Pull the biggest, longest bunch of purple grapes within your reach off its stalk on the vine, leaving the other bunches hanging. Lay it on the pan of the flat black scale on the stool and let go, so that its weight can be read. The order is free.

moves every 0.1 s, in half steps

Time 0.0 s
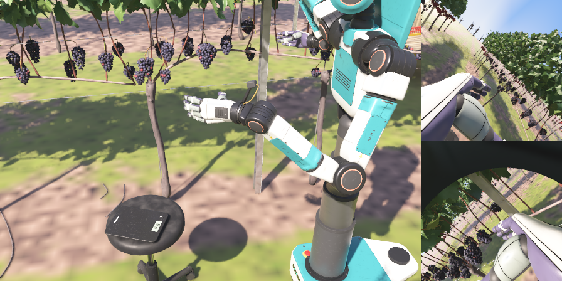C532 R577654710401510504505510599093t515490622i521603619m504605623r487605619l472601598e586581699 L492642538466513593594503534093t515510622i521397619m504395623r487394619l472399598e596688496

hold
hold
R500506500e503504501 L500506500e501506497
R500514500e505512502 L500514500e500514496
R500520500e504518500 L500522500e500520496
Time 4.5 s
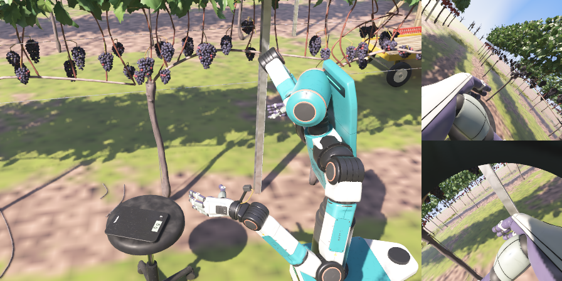C532 R570750709405531505507506600093t515490622i521603619m504605623r487605619l472601598e566676697 L491736538466513593594502534093t515510622i521397619m504395623r487394619l472398598e593783487

R496536500501500493500e475542495 L502532499e493542495
R496530500e474538493 L502526499e489540492
R500524500501500497500e482532496 L503520501e492532493
R500516500e490522498 L503512501e497520495
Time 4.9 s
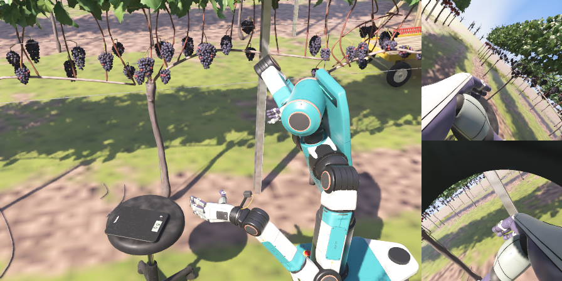C532 R570757709406534505507505600093t515490622i521603619m504605623r487605619l472601598e561684696 L492742538466513593594502534093t515510622i521397619m504395623r487394619l472398598e591791486

R497510499e495510498 L500506500499500503500e500508496
R496506497499500498500
L500502500
hold
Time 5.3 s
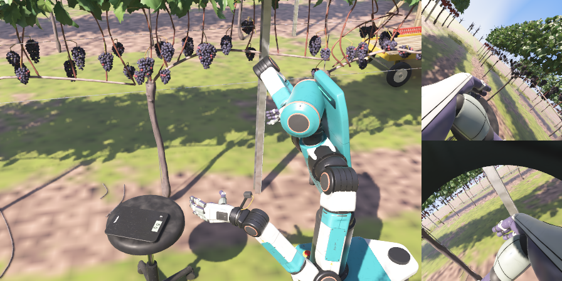C532 R569758709406534505507505600093t515490622i521603619m504605623r487605619l472601598e560685696 L492742538466513593594504534093t515510622i521397619m504395623r487394619l472398598e591792485

R500500500
R503500501
Ri500501500
Rt500495499i500507497m500503498r500501500
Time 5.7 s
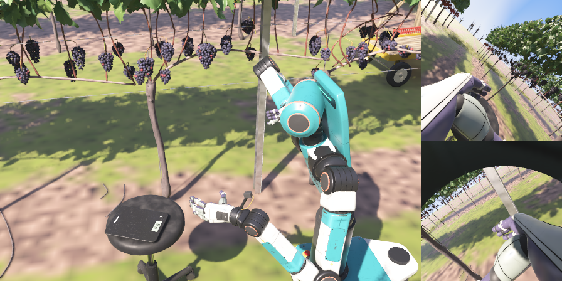C532 R569758709406535505507505600093t515490622i521604619m504605623r487605619l472601598e560686696 L492742538466513593594504534093t515510622i521397619m504395623r487394619l472398598e591792485

R500500500t500485496i500516491m500512494r500507496l500503498 L500500500
Rt500478489i500521486m500520487r500518490l499509494
Rt500478485i500519484m500520485r500524483l498516486
Ri500509490r500521483l498517484
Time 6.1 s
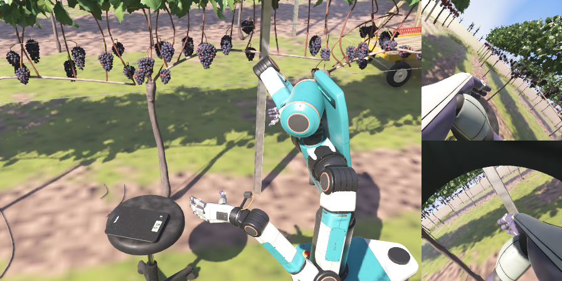C532 R569758709406535505507505600093t515467610i521626604m504626609r487626608l470613589e560686696 L492742538466513593594504534093t515510622i521397619m504395623r487394619l472398598e591792485

Rt498494492i500506492m500509491r500510489l497514484
Rt500498496r500503495
Rr500502496
R500498500502498499500r500500499
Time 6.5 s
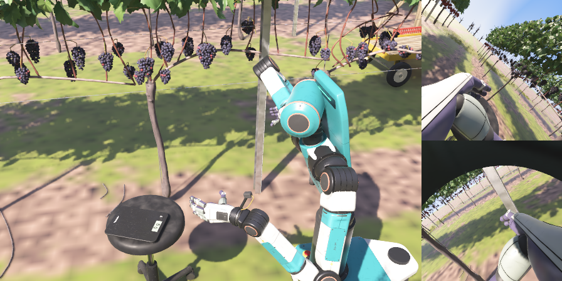C532 R569758709406535505507505600093t515463605i521630599m504632603r487633599l468624577e560686696 L492742538466513593594504534093t515510622i521397619m504395623r487394619l472398598e591792485

R496498497503490492500e479502495
R493496495502482483500
R490494494503474476500
R489492492508466471500e457492477
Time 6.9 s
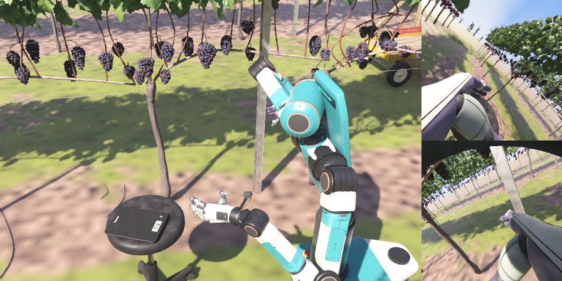C532 R567757708412547492492503600093t515463605i521630599m504632603r487632599l468624577e555685693 L492742538466513593594504534093t515510622i521397619m504395623r487394619l472398598e591792485

R487492489510458463500e450488470
R485490488511452460500e447482462
R486486490513450460500e447482458
R486486491513450460500
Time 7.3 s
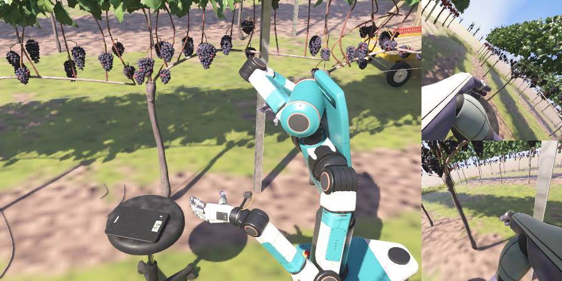C532 R565756704437572470458501591093t515463605i521630599m504632603r487632599l468624577e544682685 L492742538466513593594504534093t515510622i521397619m504395623r487394619l472398598e591792485

R489484492515450460500e446488452
R490482494515450460500e451488449
R490480498516450462500e461474446
R491480500519450463500e463470442
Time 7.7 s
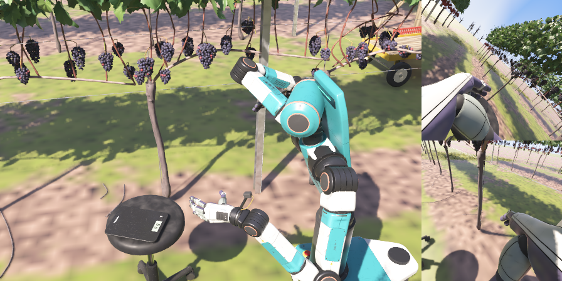C532 R564753703470588462431507572093t515463605i521630599m504632603r487632600l468624577e533678674 L492742538466513593594504534093t515510622i521397619m504395623r487394619l472398598e591792485

R492476502521450462500
R490474503519450463500
R488474506519450463500
R487472509519448463500
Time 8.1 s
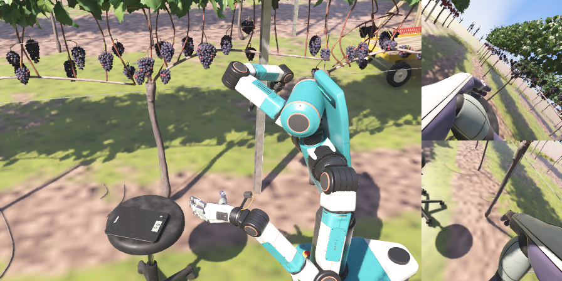C532 R563747704514596475411523540093t515463605i521630599m504632603r487632600l468624577e523678661 L492742538466513593594504534093t515510622i521397619m504395623r487394619l472398598e591792485

R484470508519448463500
R482470509520450465500
R481468512520450465500
R480466513519450463500
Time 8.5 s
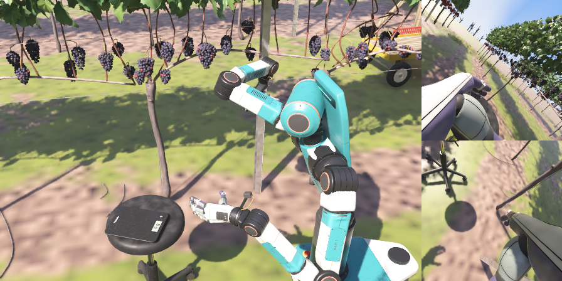C532 R560740708545589501411544510093t515463605i521630599m504632603r487632600l468624577e514683648 L492742538466513593594504534093t515510622i521397619m504395623r487394619l472398598e591792485

R475466513517450464500
R474466511517450464500
R472466512516450462500
R469466514515450460500e475550448 L500500500
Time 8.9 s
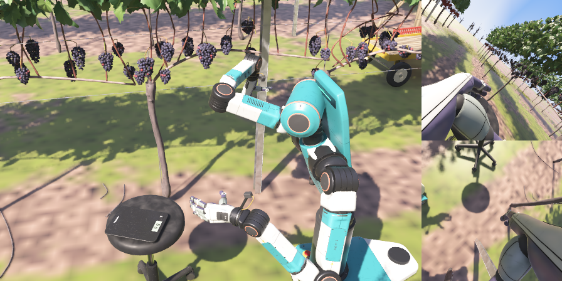C532 R554732711562572533428568486093t515463605i521630599m504632603r487632600l468624577e508691634 L492742538466513593594504534093t515510622i521397619m504395623r487394619l472398598e591792485

R469466514515450460500e480550454
R469466514514452461500
R466466513513452460500 L501498502
R464466512514452457500
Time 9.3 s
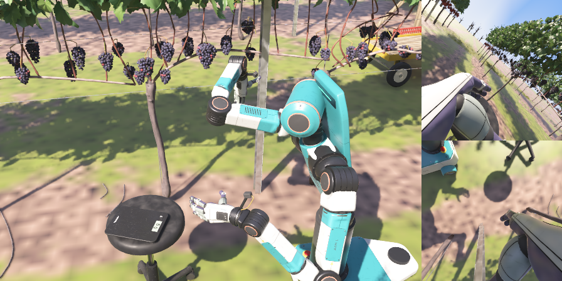C532 R547724716562547563461588473093t515463605i521630599m504632603r487632600l468624577e504701624 L492742538466513593594504534093t515510622i521397619m504395623r487394619l472398598e591792485

R461466511514454457500
R461464511512456458500 L501498497
R459464512513458455500
R459466512512458453500
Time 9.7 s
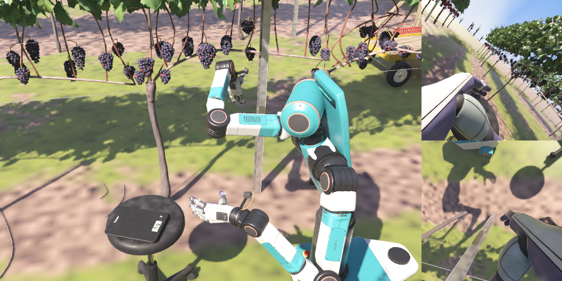C532 R538716719549521585501597475093t515463605i521630599m504632603r487632600l468624577e503710615 L492742538466513593594504534093t515510622i521397619m504395623r487394619l472398598e591792485

R457466513511460452500e500562478
R456462511512462449500e503582492
R454464511512464449500e505594502
R455464510512466449500e510580502
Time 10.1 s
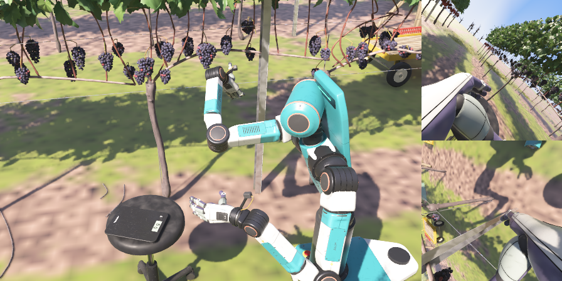C532 R527707722526499596543590490093t515463605i521630599m504632603r487632600l468624577e503726612 L492742538466513593594504534093t515510622i521397619m504395623r487394619l472398598e591792485

R454464511511466447500e511566499
R453462509513468446500e514566506
R452464507514470445500e514560506
R450466508513472443500
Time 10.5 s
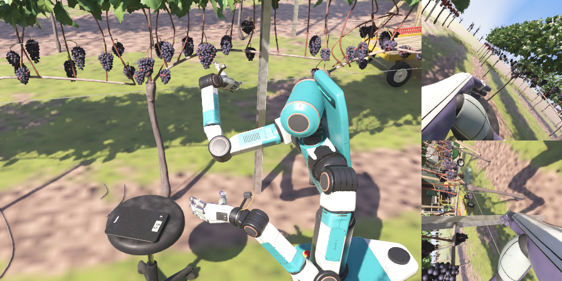C532 R515698724499484599575565511093t515463605i521630599m504632603r487632600l468624577e506740613 L492742538466513593594504534093t515510622i521397619m504395623r487394619l472398598e591792485

R451466505513474443500
R452468507513476443500
R455470510513478446500
R464472512510480450500
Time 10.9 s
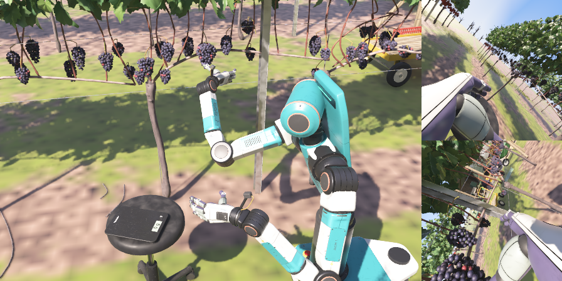C532 R504692725474480595591527530093t515463605i521630599m504632603r487632600l468624577e509746612 L492742538466513593594504533093t515510622i521397619m504395623r487394619l472398598e591792485

R468478512508484455500
R475486513506486463500 L500500500
R484492513504490473500 L500500500
R492494511502494483500 L502498499
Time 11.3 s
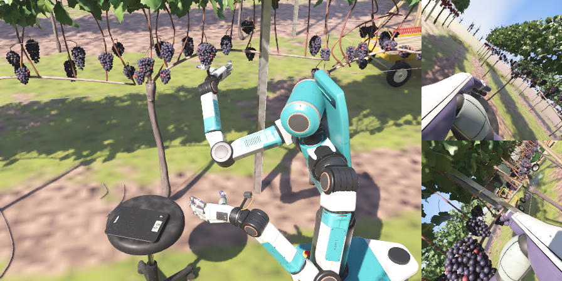C532 R499689728462485591592502539093t515463605i521630599m504632603r487632600l468624577e509747613 L492742538466513593594504534093t515510622i521397619m504395623r487394619l472398598e591792485

R499498507502496490500
R504498503501498497500
R505500502 L501500502
R503500501 L501500502
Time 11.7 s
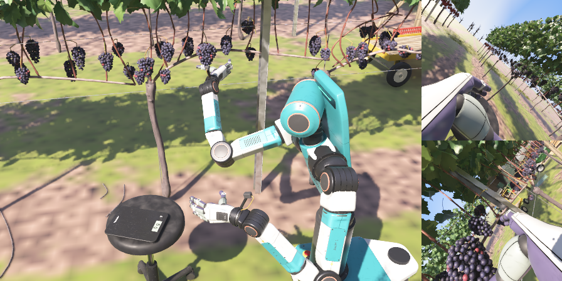C532 R499689729460485590591500541093t515463605i521630599m504632603r487632600l468624577e509747612 L492742538466513593594504534093t515510622i521397619m504395623r487394619l472398598e591792485

hold
R500498500t500501501i500500501m500499501r500499501l501499501
R497496511t500504503i500496504m500496504r500496504l501497505
R492492524t500505504i500495505m500495505r500495505l501497505
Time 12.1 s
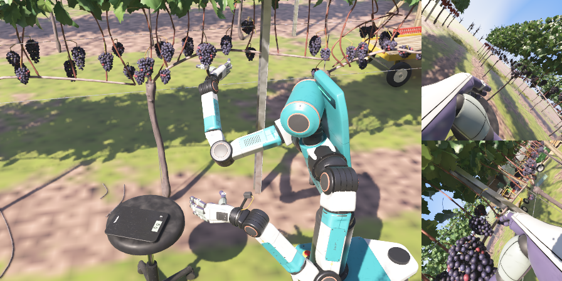C532 R498688730460485590591500540093t515465607i521628601m504630605r487630602l469622579e508747613 L492742538466513593594504534093t515510622i521397619m504395623r487394619l472398598e591792485

R487488536498500501500t500505503i500495505m500495505r500495505l501498503
R481486541t500505503i500495505m500495505r500494505l501497504
R481486546t500504503i500495504m500495504r500494505l502496505
R482488548t500504505i500494504m500494504r500494505l502496505
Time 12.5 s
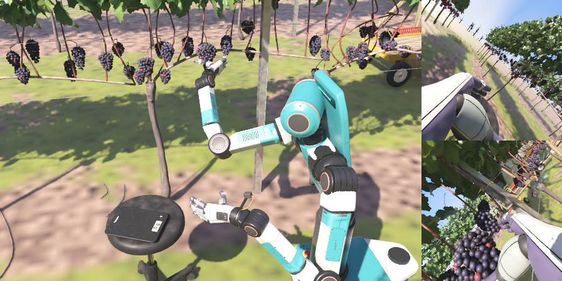C532 R494686739460486591592500540093t515471611i521622607m504624611r487623608l470618585e507743622 L492742538466513593594504534093t515510622i521397619m504395623r487394619l472398598e591792485

R482490543t500504504i500494504m500494504r500494504l501495505
R484492538t500504504i500495504m500495504r500494504l501495505
R489494531t500504502m500496503r500494504l501496504
R493496522i500496503m500496503l501497503
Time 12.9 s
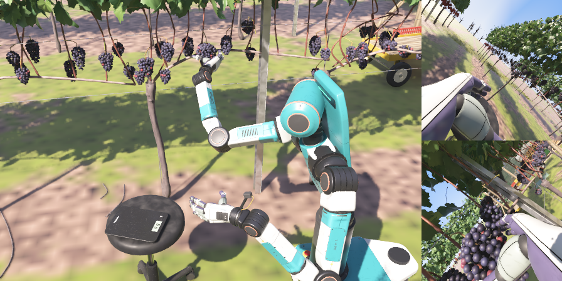C532 R491684747460486591592500540093t515476615i521616611m504618615r488616613l472613590e506740631 L492742538466513593594504534093t515510622i521397619m504395623r487394619l472398598e591792485

R495498512t500502500i500495503m500495503r500495503l500496504
Rt500502500i500495503m500495503r500495503l500496504
Rt500502500i500496503m500495503r500495503l500496504
R502498499t501504502i500496503m500496503r500496503l500496503
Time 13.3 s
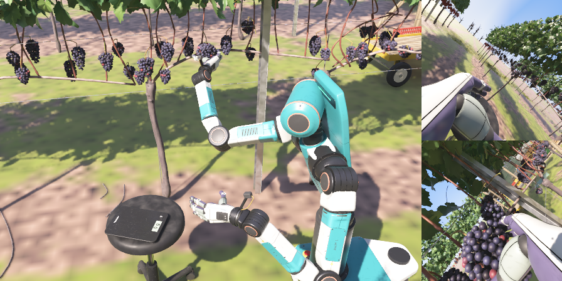C532 R490684748460486591591500540093t515479616i521612614m504612619r488610617l472608594e507739632 L492742538466513593594504534093t515510622i521397619m504395623r487394619l472398598e591792485

Rt500505502i500502499m500496503r500496503l500495503
Rt500505503m500496503r500495502l500493504
Rt500504502m500495502r500493501l500494504
Rt500504503m500494502r500493501l500497502
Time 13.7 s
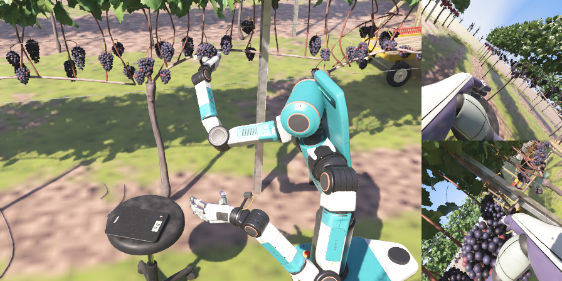C532 R490684748460486590591500541093t515484619i521614613m504608622r488603619l472601599e506739632 L492742538466513593594504534093t515510622i521397619m504395623r487394619l472398598e591792485

Rt500504502m500499500r500495500
R500500500t500504502r500495500l500499501 L500500500
R500498500t501505502r500501500l500497501
Rt501505501r500501500l500497502 L498498501
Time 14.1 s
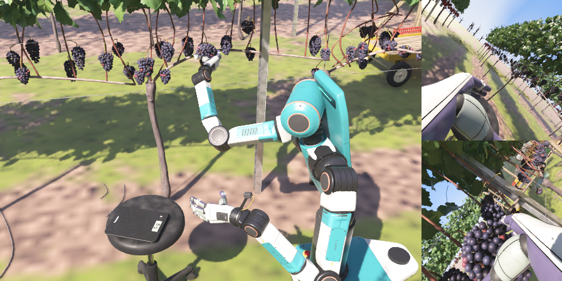C532 R490684748460486591591500540093t515489622i521614613m504608621r488601619l472598600e506739632 L492742538466513593594504534093t515510622i521397619m504395623r487394619l472398598e591792485

Rl500499500
Rt500503500l500502499
Rl500501500
Rt500503500l500497501 L504500498
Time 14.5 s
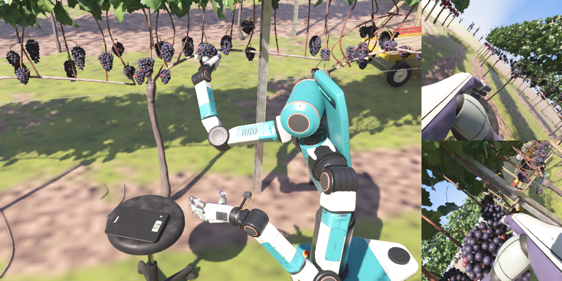C532 R490684748460486591591500540093t515493622i521614613m504608621r488602619l472599600e506739632 L491742538466513593594504533093t515510622i521397619m504395623r487394619l472398598e591792485

Rt500505500
Rt500502500l500498501
Rt500510501i500494502m500496501r500503500l500506497 L500498500
Rt500521502i500489504m500492502l500506497
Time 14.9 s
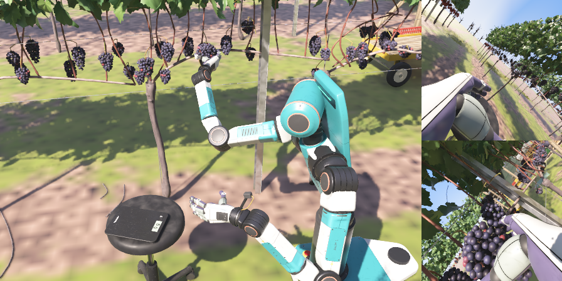C532 R490684748460486590591500541093t515496622i521612614m504608622r488604619l472599600e506739632 L492742538466513593594504534093t515510622i521397619m504395623r487394619l472398598e591792485

Rt501530501i500486505m500489502
Rt501529500i500489504
R503500501m500490501r500498501
R505500497
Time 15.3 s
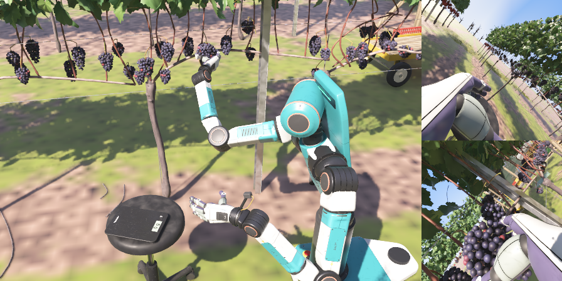C532 R490684748459486590591500541092t515500623i521608615m504605622r488604620l472602598e506739632 L492742538466513593594504534093t515510622i521397619m504395623r487394619l472398598e591792485

R507500492r500498501
R511502483r500498501
R511498474t504524499m501491502r500497501
R515500468
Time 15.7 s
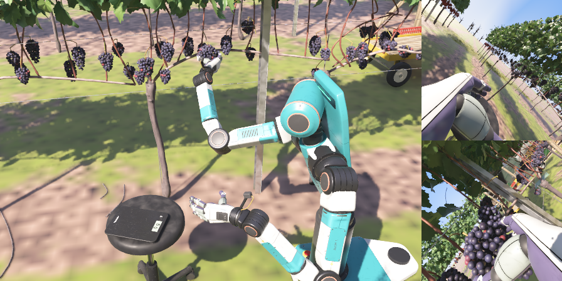C532 R492685744460486590591500541090t513501623i521608615m503605622r487603620l472602598e506740628 L492742538466513593594504534093t515510622i521397619m504395623r487394619l472398598e591792485

R516502462
R519504459t504524499i500491503m501490502l500499501
R517504459
R515502468
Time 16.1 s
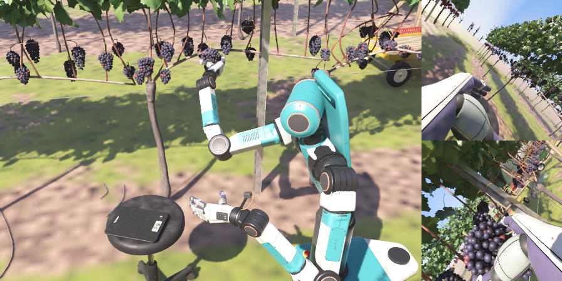C532 R496687735460486590591500541089t515501623i521607616m503604623r487602620l472601599e507743619 L492742538466513593594504534093t515510622i521397619m504395623r487394619l472398598e591792485

R511500478
R506498490
hold
hold
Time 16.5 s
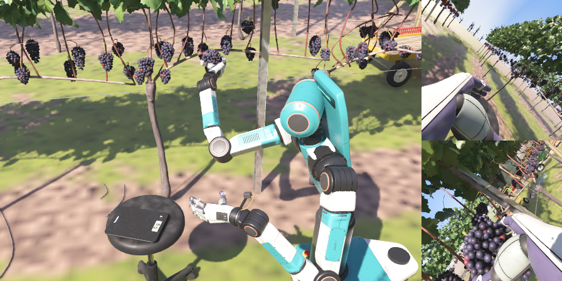C532 R496687733460486590591500541089t515501623i521607616m503604623r487602621l472601599e507744617 L491742538466513593594504534093t515510622i521397619m504395623r487394619l472398598e591792485

Ri500493502
R504496500
hold
R502500483
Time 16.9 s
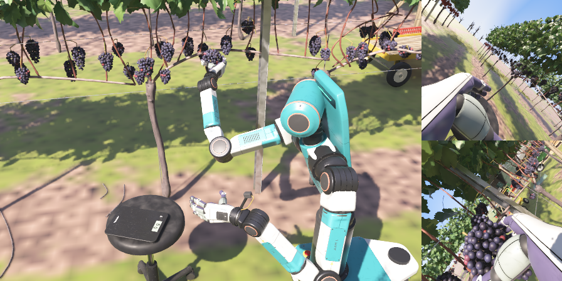C532 R497687733460486591591500540089t515501623i521607616m503604623r487602621l472601599e507744617 L492742538466513593594504534093t515510622i521397619m504395623r487394619l472398598e591792485

R511504460e509520470
R513512434500496496500e521548462
R512520419500492491500e536572461
R500524410501486488500e546584463
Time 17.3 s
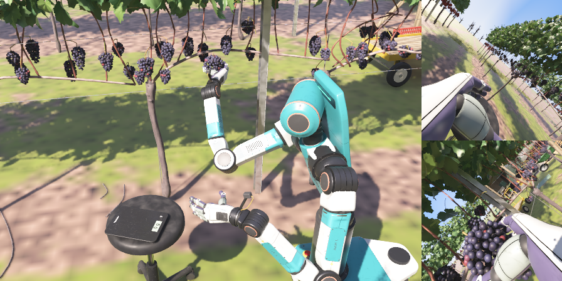C532 R499691718455488589589496545089t515501623i521607616m503604623r487602621l472601599e512753609 L492742538466513593594504534093t515510622i521397619m504395623r487394619l472398598e591792485

R491526405503480485500e556588469 L503498501
R477530404503476480500e562588481 L501500502
R465530408501472477500e566582497
R459532413501470477500e565574511
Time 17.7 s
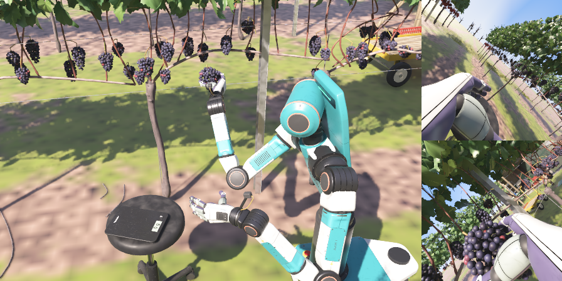C532 R493698697438494578578483561089t515501623i521607616m503604623r487602621l472601599e525772605 L492742538466513593594504534093t515510622i521397619m504395623r487394619l472398598e591792485

R457532417503470476500e561568527
R455530418503470476500i500494502r499498501e554558539
R455528418503470476500e548548549
R455528418503470476500e541536557
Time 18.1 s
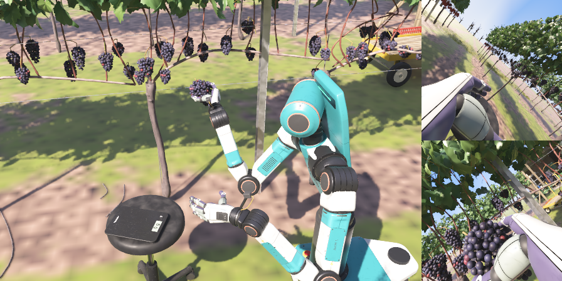C532 R484705681424503565561471574089t515501623i520607616m503604623r487602621l472601599e537784612 L492742538466513593594504534093t515510622i521397619m504395623r487394619l472398598e591792485

R454530420503470476500e532526565
R454530420503470476500e523516569
R453530418502470474500e512504570
R455528418502470474500e501494572
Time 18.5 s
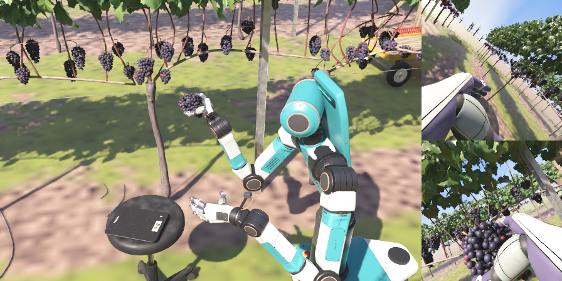C532 R472713659413519545534459585089t515501623i520607616m503604623r486602621l472601599e542789626 L492742538466513593594504534093t515510622i521397619m504395623r487394619l472398598e591792485

R456528419503470476500e495490555
R454530420503470476500e491490525
R451528419503470476500t502525499i500495502r501499500e487492496
R453526418501470477500e485492481
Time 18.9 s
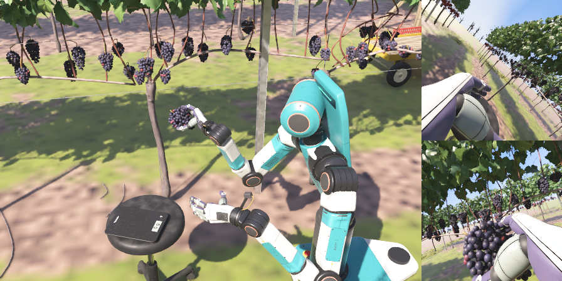C532 R462721640410535525507453588090t515501623i520607616m503604623r487601621l472601599e541787631 L492742538466513593594504534093t515510622i521397619m504395623r487394619l472398598e591792485

R453528418501470477500e481488490
R454528420503470476500e476482506 L501498502
R453528423503470476500e475482500
R452528421501470477500e476484481
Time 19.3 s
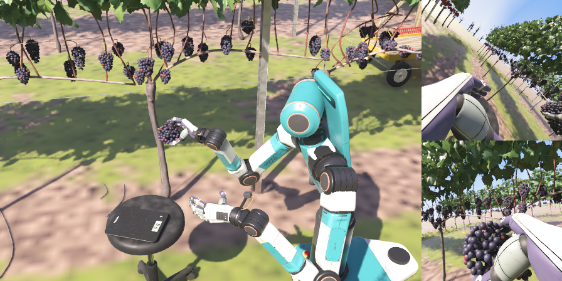C532 R451729622414550506479453586090t515501623i520608616m503604623r487601621l472601599e536784630 L492742538466513593594504534093t515510622i521397619m504395623r487394619l472398598e591792485

R453526418501470477500e476484472
R453526418503470476500
R452528417503470476500
R450528418501470477500t501525499i500495502r501498500
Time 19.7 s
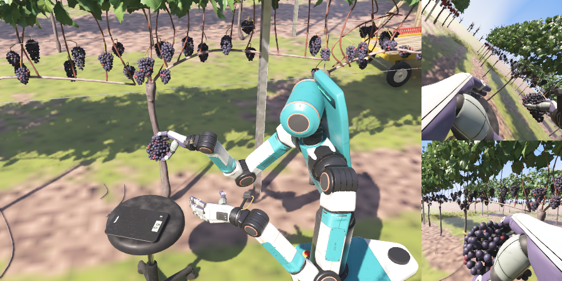C532 R441736604425566490452458577090t515501623i520608616m503604623r487601621l472601599e531780623 L492742538466513593594504534093t515510622i521397619m504395623r487394619l472398598e591792485

R450528418501470477500
R450526418501470477500
R449526419501472477500
R449528419501472477500
